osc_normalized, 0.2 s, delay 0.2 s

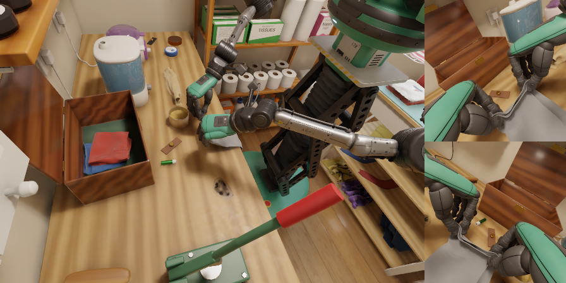R 500 -1 92, 4 27 -96, 95 30 12, 0, tips 16 41 125, 21 52 126, 4 49 125, -13 47 121, -28 49 110. L 494 88 93, 4 -28 -96, -95 30 -12, 0, tips 14 -38 126, 20 -51 126, 5 -50 126, -12 -47 122, -27 -49 110. Base. Camera 652 510 614, -24 -58 -78, -96 27 10

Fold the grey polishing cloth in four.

[-0.174, -0.003, 0.000, 0.009, 0.046, 0.006, 1.00, 0.000, 0.000, 0.000, 0.000, 0.000, 0.000, 0.000, 0.000, 0.000, 0.000, 0.000, 0.000, 0.000, 0.000, 0.000, -0.167, 0.002, -0.001, -0.005, 0.042, 0.000, 1.00, 0.000, 0.000, 0.000, 0.000, 0.000, 0.000, 0.000, 0.000, 0.000, 0.000, 0.000, 0.000, 0.000, 0.000, 0.000, 0.000, 0.000, 0.000]
